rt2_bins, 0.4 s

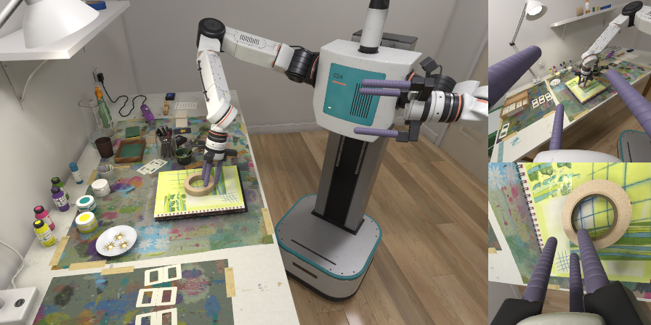R 585 -288 81, 32 -3 -95, -11 -99 -1, 40. L 476 135 459, 32 -95 -7, -95 -32 1, 116. Camera 1155 309 750, -64 -49 -59, -61 79 0

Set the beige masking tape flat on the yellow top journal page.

0 109 142 188 128 128 128 167 128 128 128 128 128 128 0
